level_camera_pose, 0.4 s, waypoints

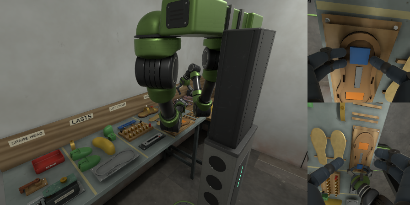R 253 433 1241, 0 100 0, 86 0 -51, 56, tips 0 -37 135, 12 37 136, -12 36 136. L 145 653 1079, 0 100 0, -72 0 70, 40, tips 0 28 129, 12 -30 130, -12 -28 131. Base. Camera 1504, -1 37 93, 100 2 0
R563608560500600500586500449056t500500500i500500500m500500500 L536663520500600500428500570040t500500500i500500500m500500500 B500500500

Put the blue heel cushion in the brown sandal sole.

L536661520500600500428500570064t500513507i500487507m500489505
